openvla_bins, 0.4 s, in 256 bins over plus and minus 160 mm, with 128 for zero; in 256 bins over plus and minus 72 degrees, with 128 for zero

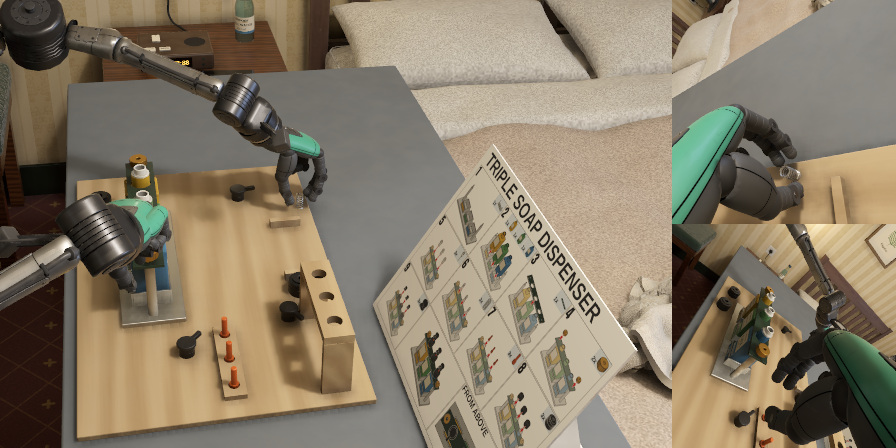R -244 54 1146, 3 63 78, -4 -77 63, 24, tips 15 28 125, 23 66 125, 7 67 125, -10 40 66, -22 39 60. L -60 -49 1597, -3 83 56, -84 29 -46, 23, tips 15 -27 125, 24 -66 126, 6 -66 125, -9 -40 66, -21 -39 59. Base. Camera 902, 4 -82 -56

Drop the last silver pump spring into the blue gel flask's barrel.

128 128 128 128 128 128 62 128 128 128 128 128 128 128 128 128 128 128 128 128 128 128 128 128 128 128 128 128 19 128 121 128 128 135 128 128 134 128 128 128 128 128 128 128 128 128 128
